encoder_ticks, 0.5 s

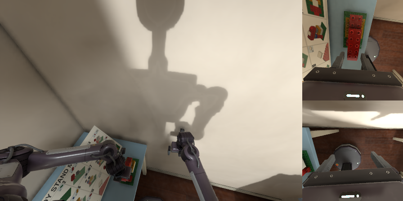R joints -4 1 -15 98 6 -93 9, 421 -139 147, 0 0 -100, 0 -100 0, 110. L joints 38 54 -85 115 -64 -42 -44, 271 185 134, 0 0 -100, -7 -100 0, 49. Torso joints 916. Base. Camera 137 10 873, 73 8 -68, 10 -99 0
2004,2065,1873,3158,2122,985,2151,110,2483,2660,1086,3356,1314,1573,1545,49,916,0,0,2048

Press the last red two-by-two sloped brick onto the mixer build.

2002,2066,1871,3161,2122,985,2152,110,2459,2795,1103,3504,1310,1570,1641,49,916,0,0,2048
